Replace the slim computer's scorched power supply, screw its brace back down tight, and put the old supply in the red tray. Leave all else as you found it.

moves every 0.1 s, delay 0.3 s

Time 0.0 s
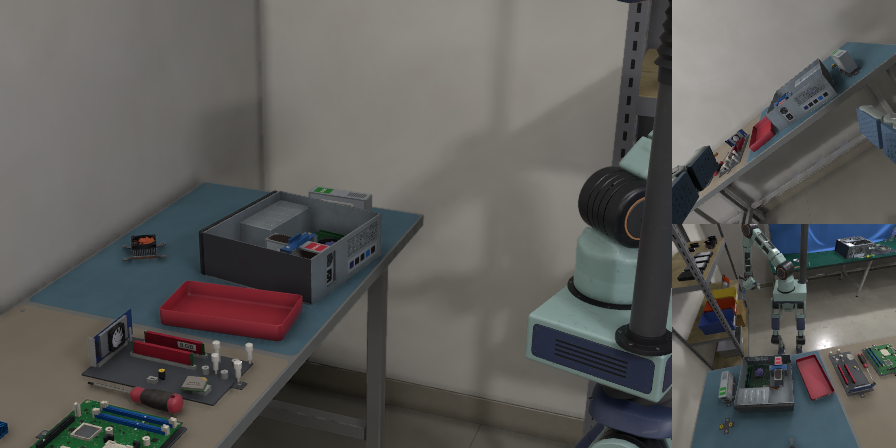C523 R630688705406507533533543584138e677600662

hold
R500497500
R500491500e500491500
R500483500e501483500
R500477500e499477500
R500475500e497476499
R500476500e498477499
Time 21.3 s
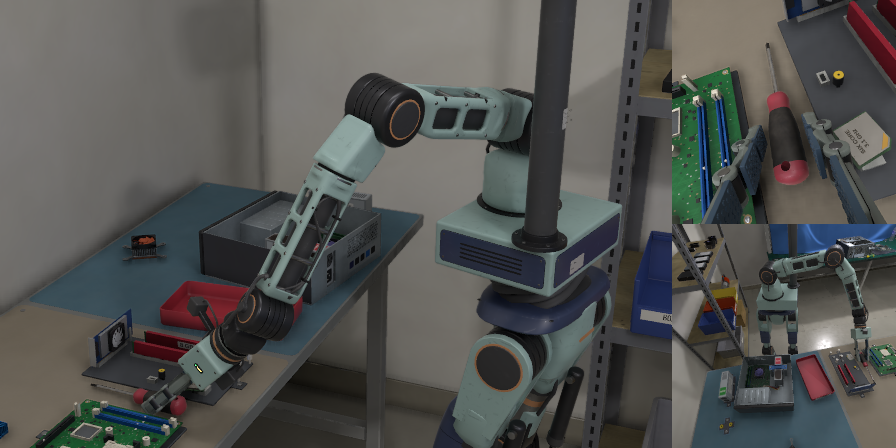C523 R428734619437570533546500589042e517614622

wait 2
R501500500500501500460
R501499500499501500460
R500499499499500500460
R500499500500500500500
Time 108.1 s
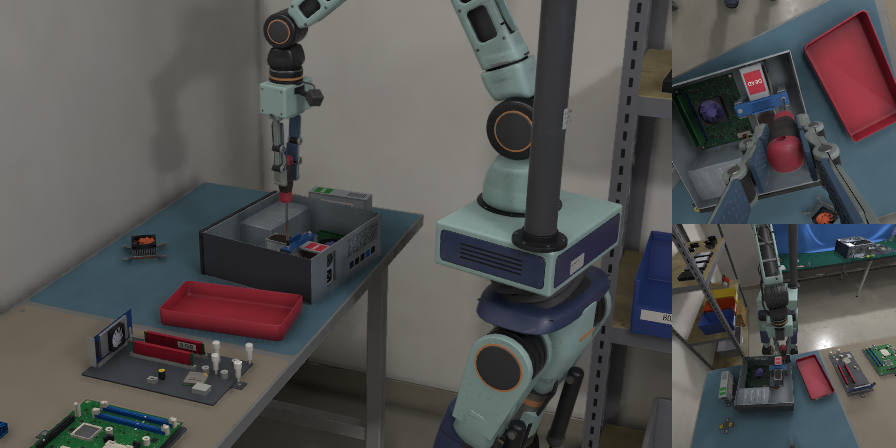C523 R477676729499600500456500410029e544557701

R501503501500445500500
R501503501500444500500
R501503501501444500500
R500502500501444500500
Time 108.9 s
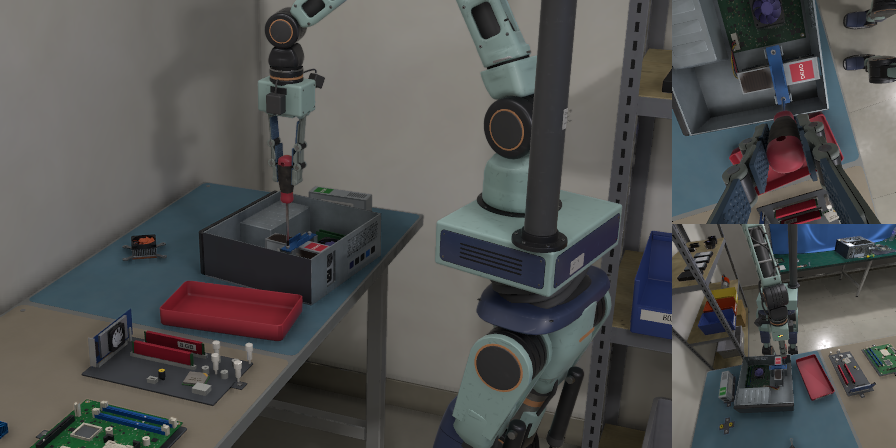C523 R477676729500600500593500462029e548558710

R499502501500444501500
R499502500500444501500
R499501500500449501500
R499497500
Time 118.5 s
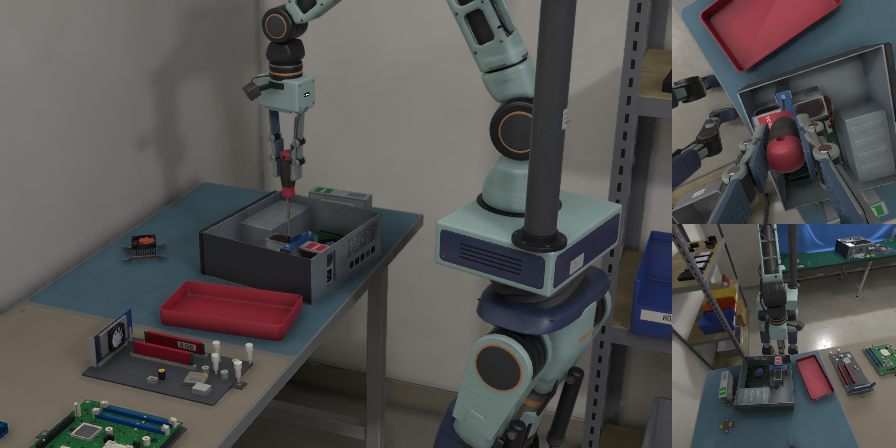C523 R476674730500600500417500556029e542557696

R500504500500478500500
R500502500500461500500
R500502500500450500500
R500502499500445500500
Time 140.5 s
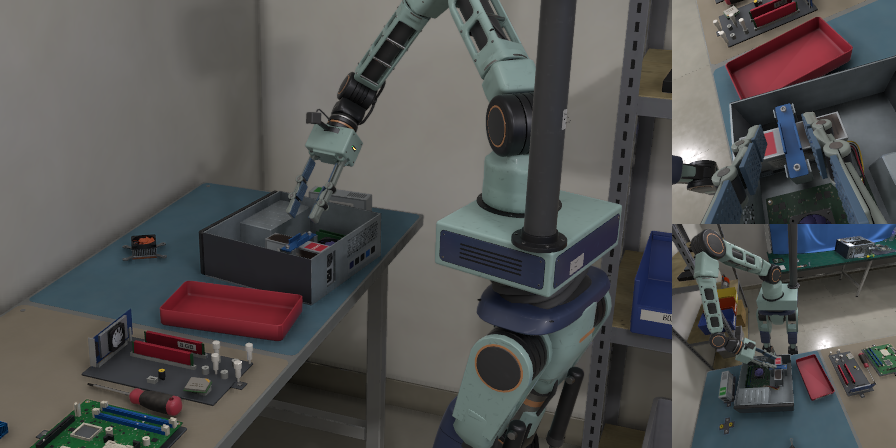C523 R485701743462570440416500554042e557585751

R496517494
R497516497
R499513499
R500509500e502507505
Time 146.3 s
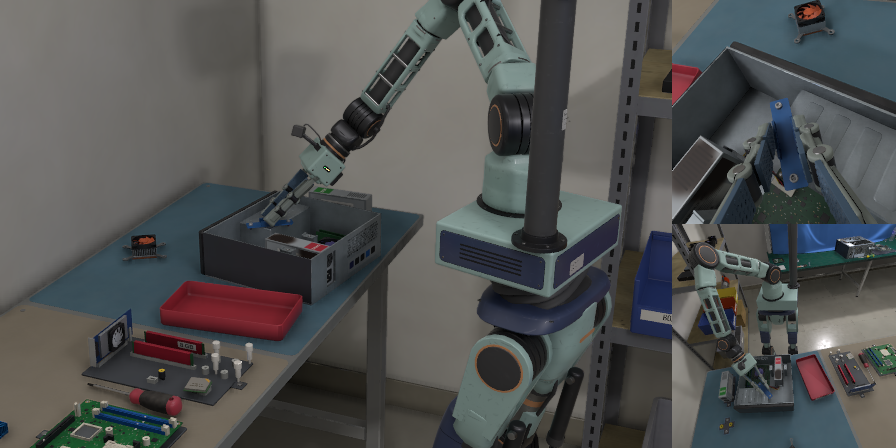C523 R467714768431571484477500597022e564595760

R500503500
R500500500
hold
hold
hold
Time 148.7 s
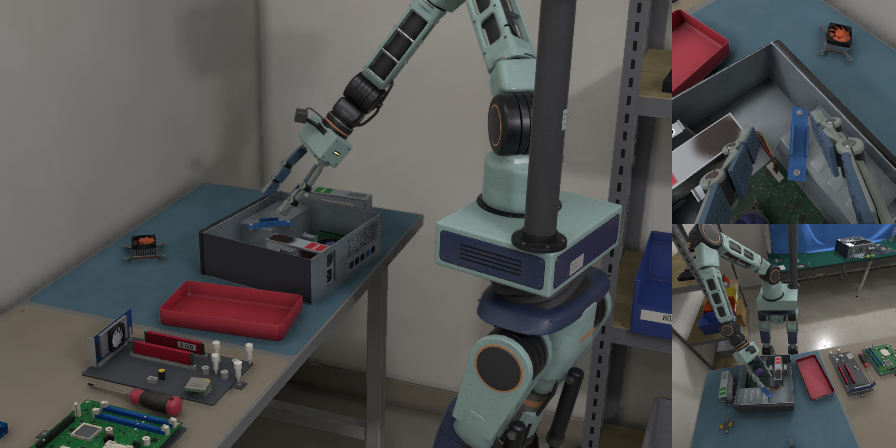C523 R472702761438578490447468578058e566580750

R513501480527467492500
R514502478526466491500
R515504478524466490500
R515506477523466490500
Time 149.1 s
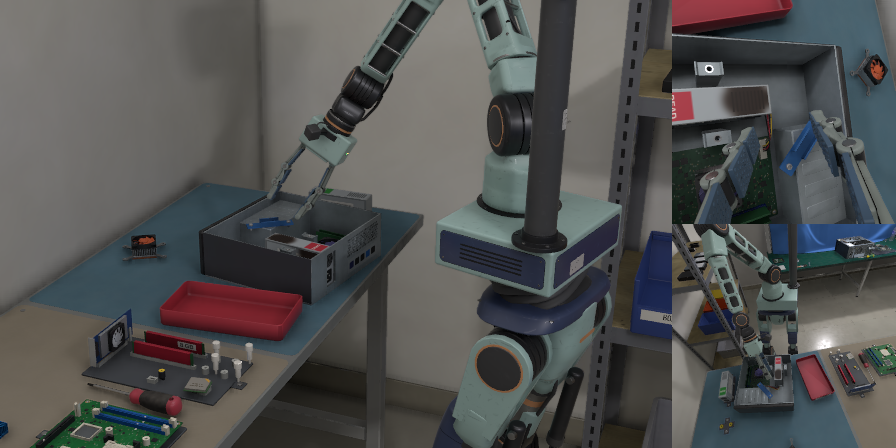C523 R477701753448586499417450525058e564571741

R516507476523464489500
R516506476521464487500
R515505478519467487500
R514505479517469488500
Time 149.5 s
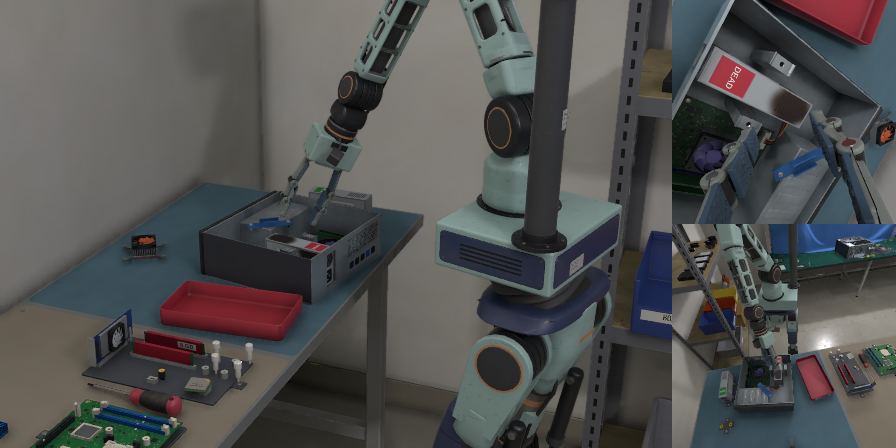C523 R483703743459591507414465463058e555564727

R510504485511477490500
R507503490507485493500
R503502495504492496500
hold
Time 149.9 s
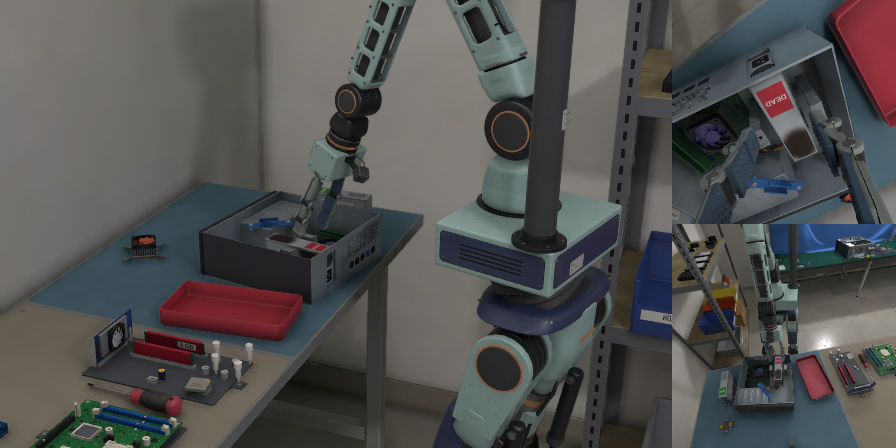C523 R490705734470594515440493421058e544560708

hold
hold
R500504500
R501508500
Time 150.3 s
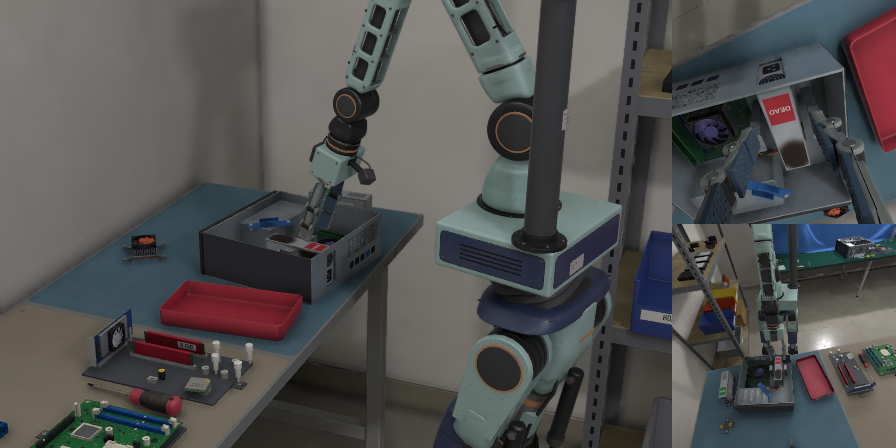C523 R491705732473595517448500415058e541559701

R501515500
R501520501
R499521502
R497519502
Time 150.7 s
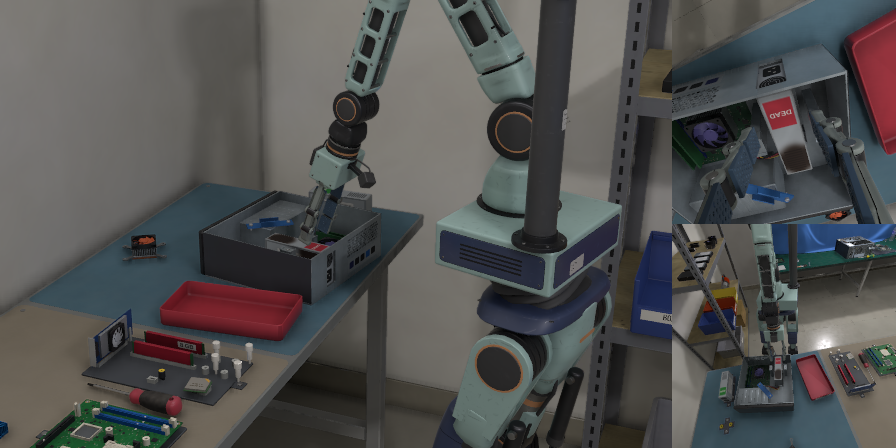C523 R491708732473595517448500415058e539560702

R497514501
R498510501
R499505501
hold
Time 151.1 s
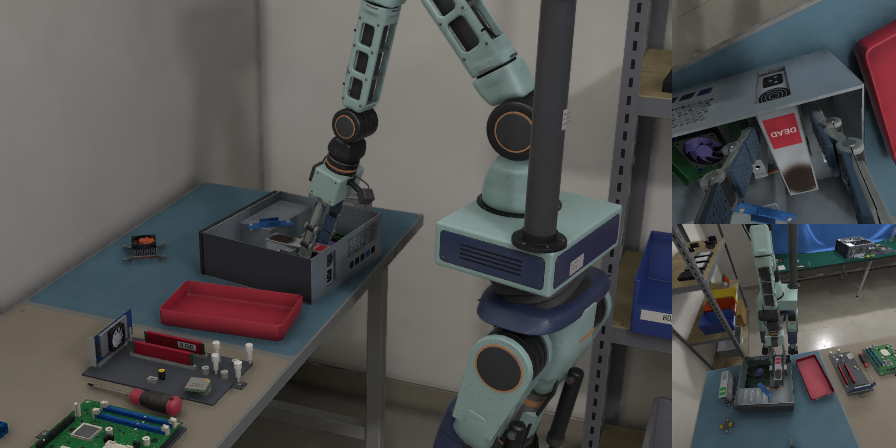C523 R490717733473595516448500415058e532566707

hold
R500500500500499500460
R500500500500499500460
R500500500500500500460
R500500500500500500460
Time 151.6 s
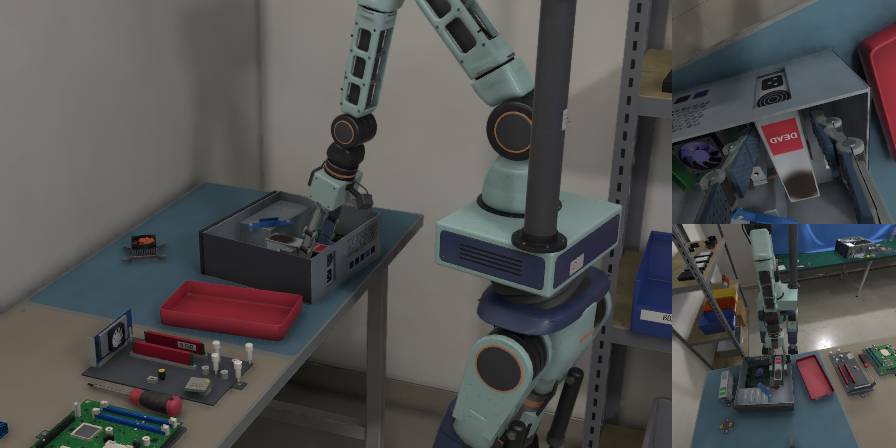C523 R490718733473595517448500415058e530568709

R500500500500500500461
hold
hold
hold
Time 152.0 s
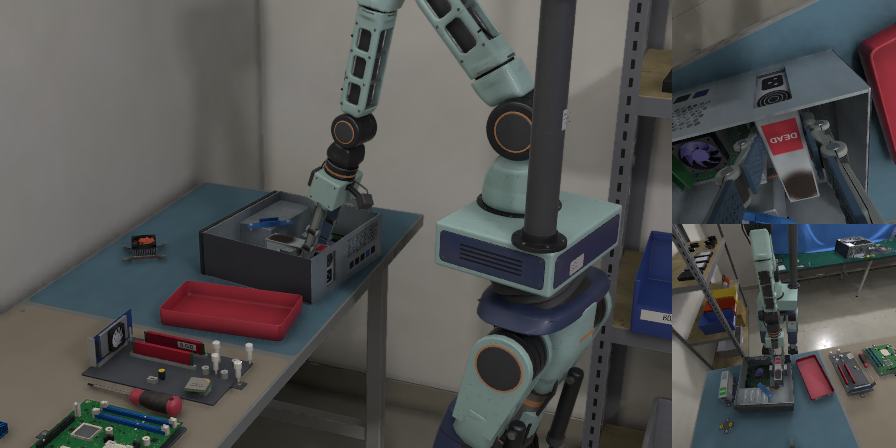C523 R490718733473595516448500414038e530568709

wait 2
R500499500
R500496500
R500493500
R500490500
R500490500
R500492500
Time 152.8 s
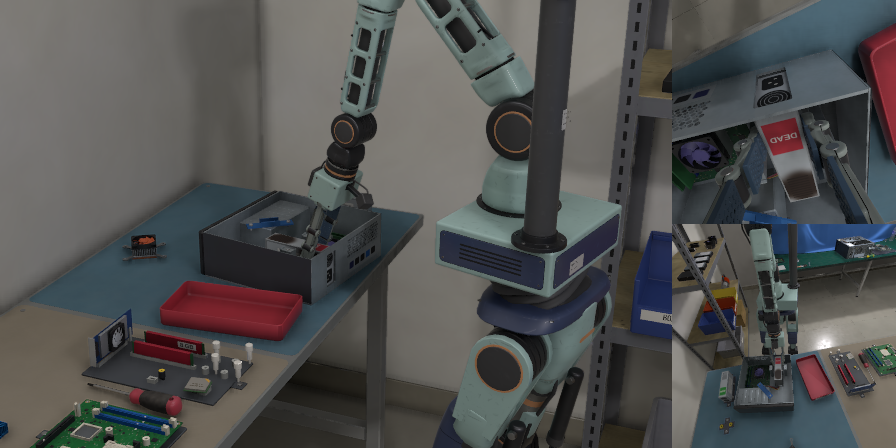C523 R490718733474595516448500414038e531568709

R500495500
hold
hold
R500494500
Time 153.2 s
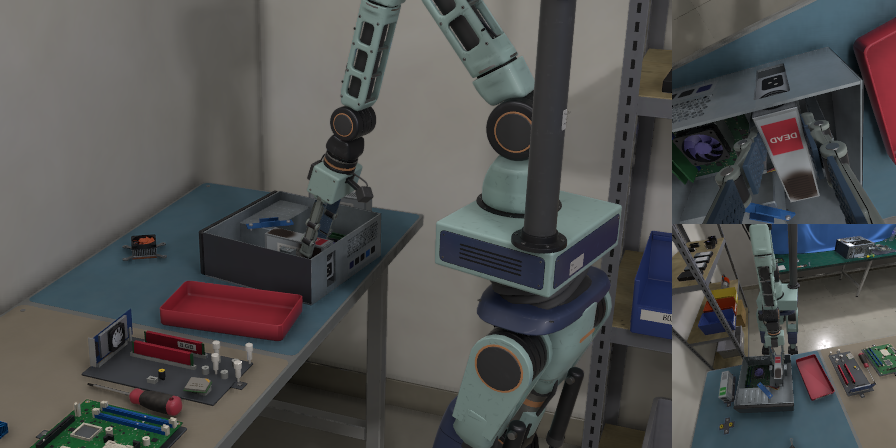C523 R490715733474595516448500414038e533565707

R500488500
R500478500
R500469500
R500461500
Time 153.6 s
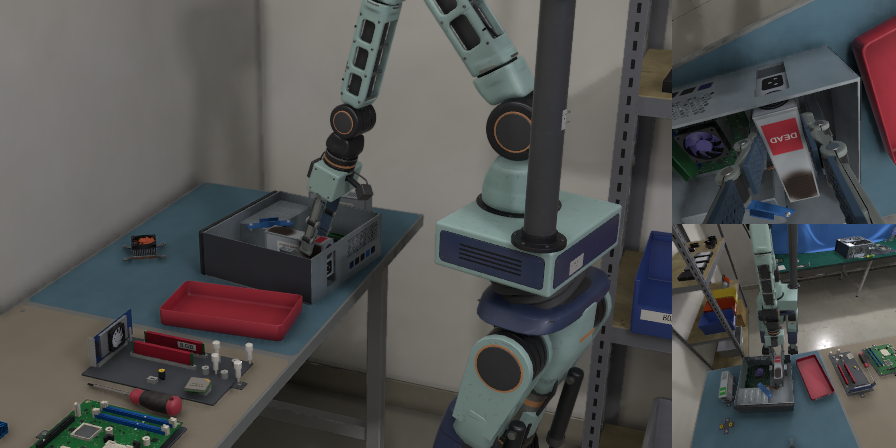C523 R490713733474595516448500414038e534565707

R501460500
R500462500
R499465501
R500476500
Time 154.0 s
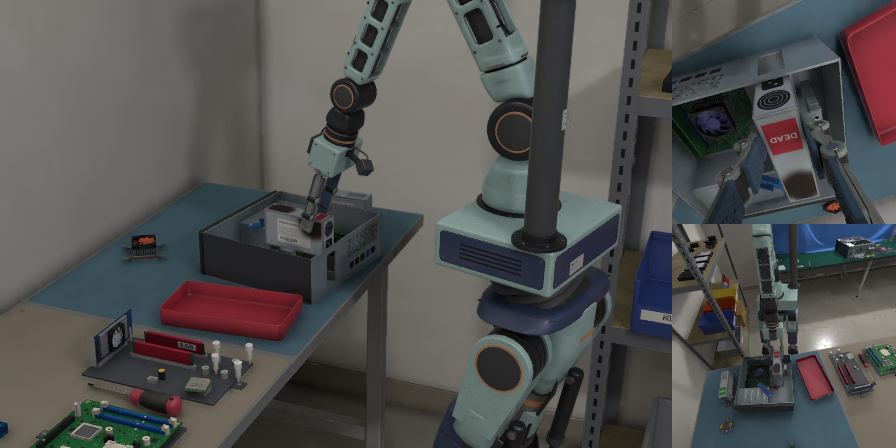C523 R490700733474595516448500414038e543558700

R500485500
R500493500
hold
hold
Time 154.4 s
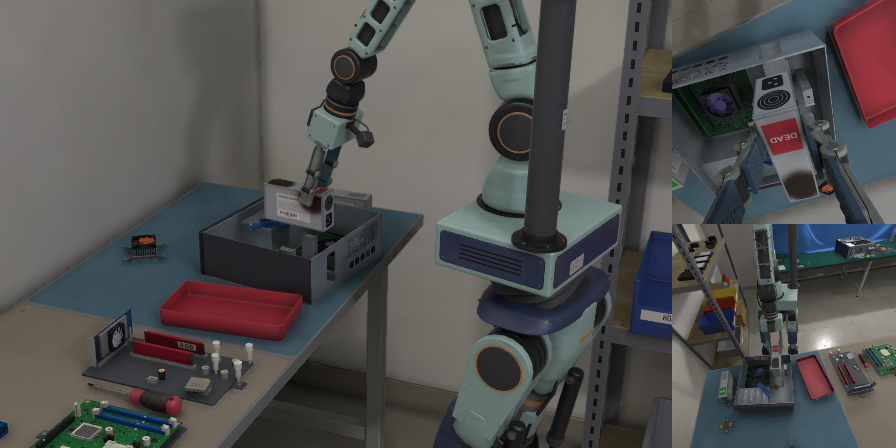C523 R490687733474595516448500414038e554552693

hold
R497498495500499501500
R492498489501498501500
R484498480501495502500
R477498471501493502500
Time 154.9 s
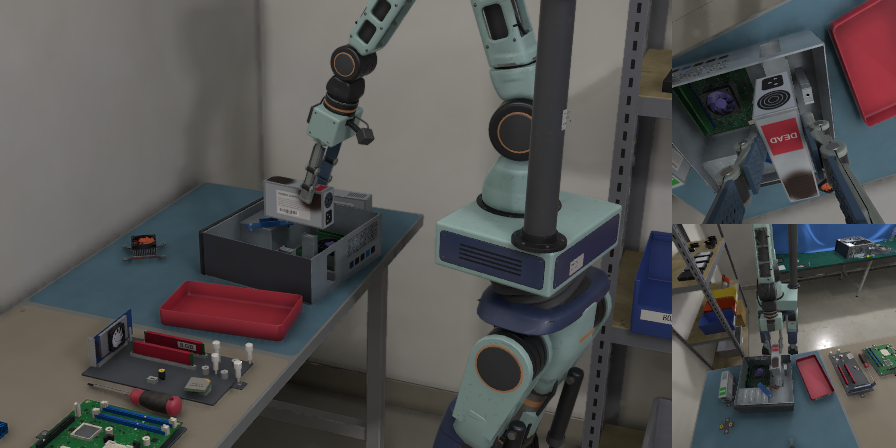C523 R490686733474595516448500414038e555552693

R472498464501492503500
R469498458501491503500
R468499457501490503500
R469500458501490503500
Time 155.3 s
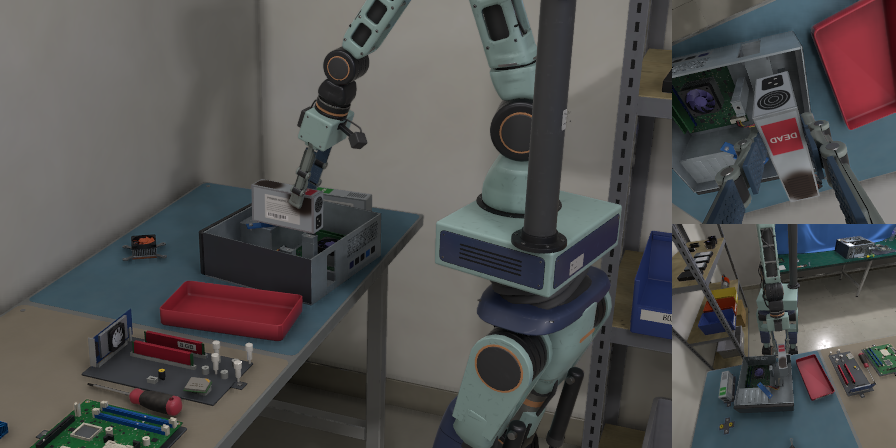C523 R483686725471595515454500411038e553552690

R475507466500493503500
R479516472500495502500
R485526481500497501500
R490533487
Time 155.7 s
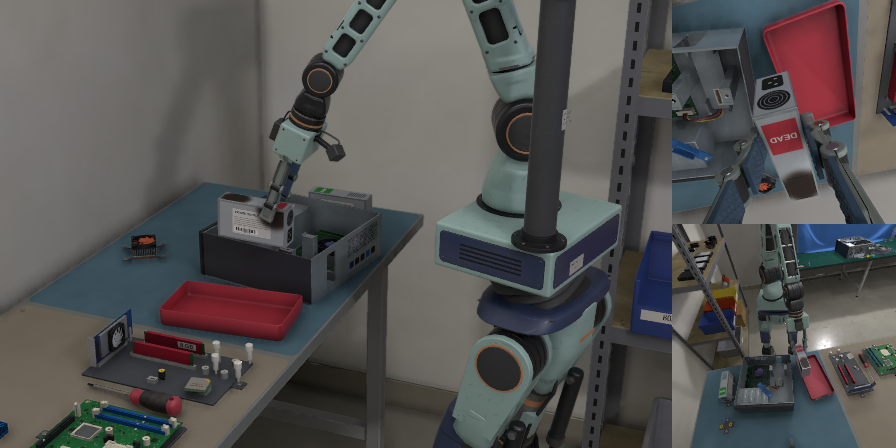C523 R470686708466593512467501406038e548554684

R494533492
R496529494
R498520496
R499512498
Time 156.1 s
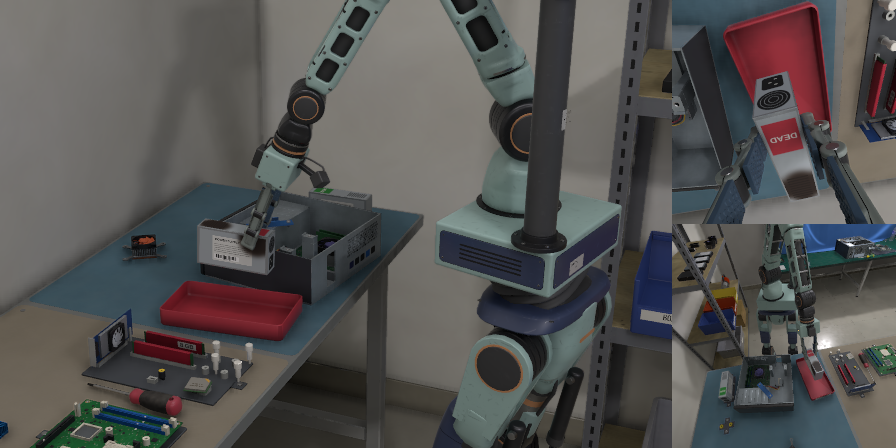C523 R462697698465593511472500404038e535560681

hold
hold
hold
R501499500
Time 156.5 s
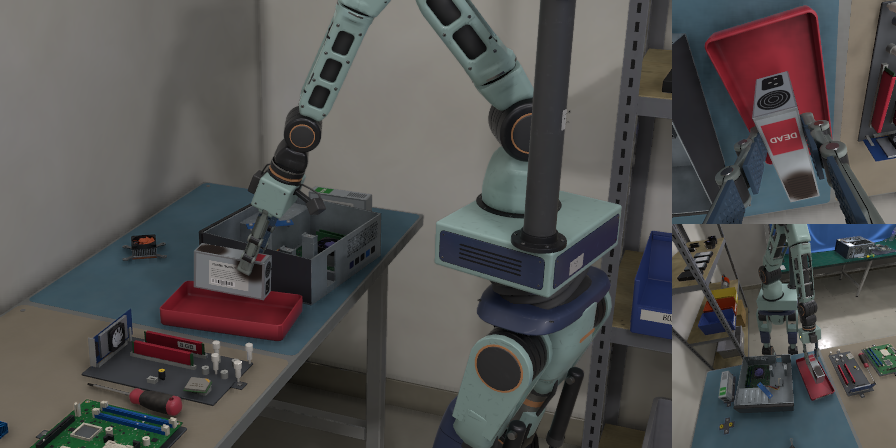C523 R461707696465593511472500404038e527565679

hold
R501502500
R500506500
R500513500
R500518500
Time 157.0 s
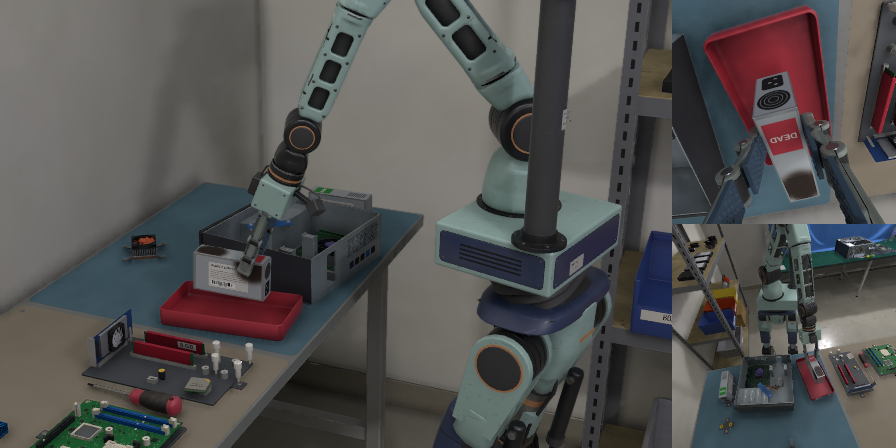C523 R461708696465593510472500404038e527566679

R501519500
R500516500
R500512500
R500508500
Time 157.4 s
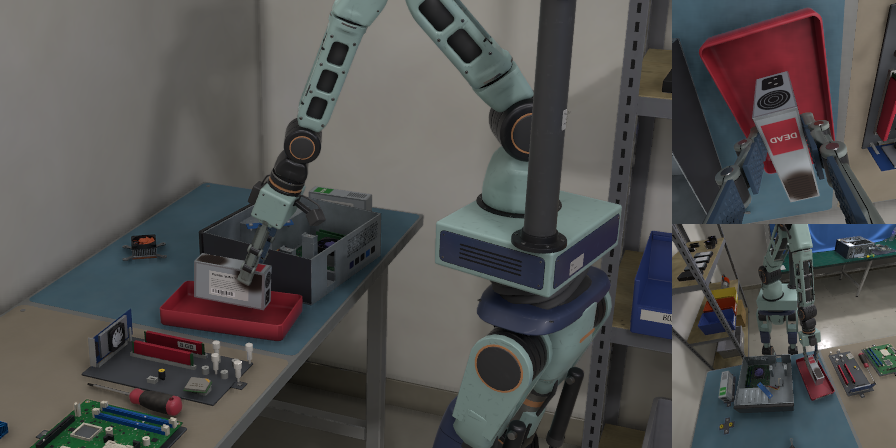C523 R461713696465593511472500404038e522569679

R500504500
R501502500
hold
R501500500
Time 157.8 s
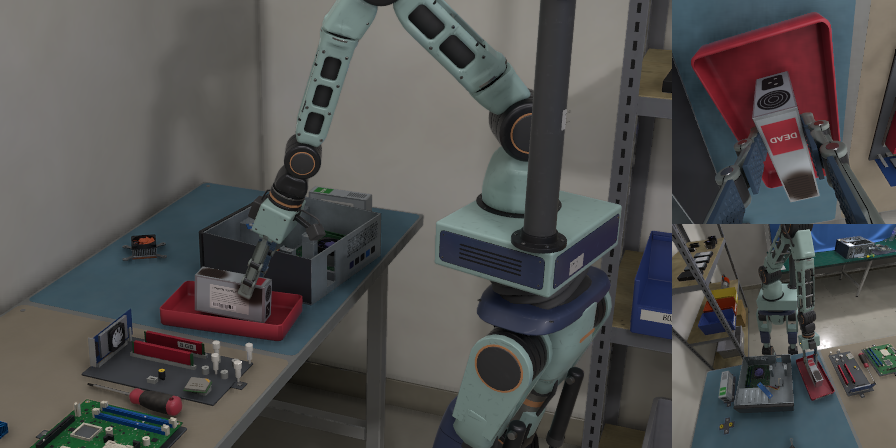C523 R461720696465593511472500404038e517573679

hold
hold
R500501500500500500522
hold
hold
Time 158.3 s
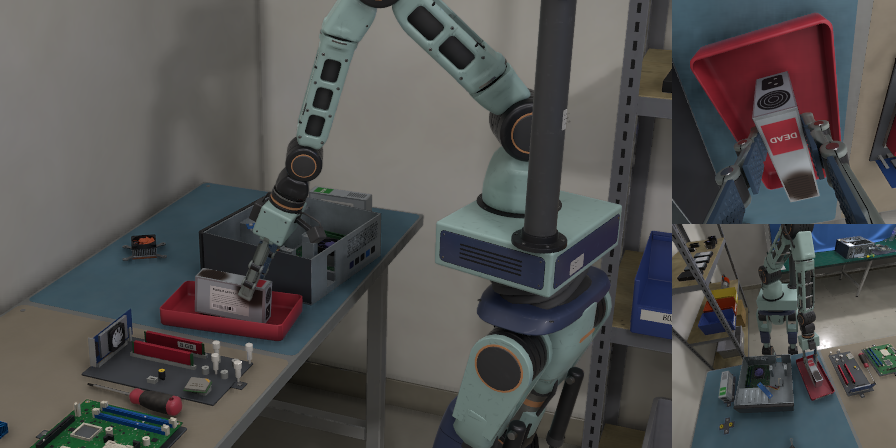C523 R461720696464593511472500404038e517574679

hold
hold
hold
R500499500
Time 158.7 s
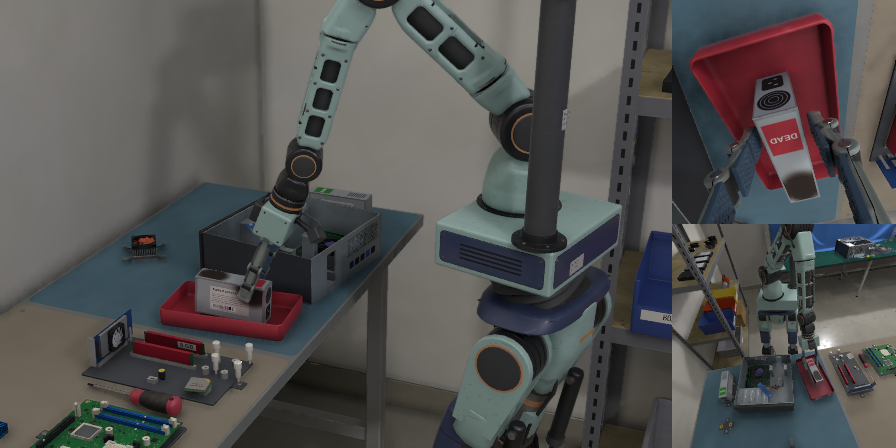C523 R461720696464593511472500404059e517574679

R500496500
R500490500
R500481500
R501473503499501500500
R503468509498505500500
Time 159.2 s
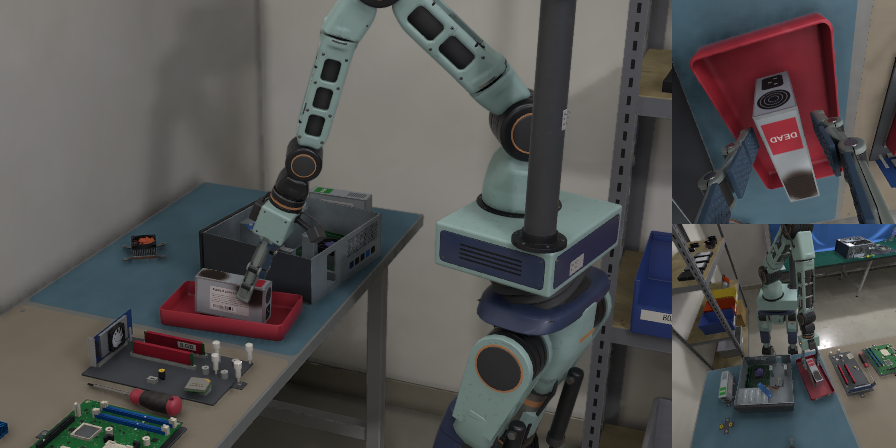C523 R461720696464593511472500404060e517573679

R507472519495512499500
R511479530491521499500
R514487541488530499500
R516493546486538499500
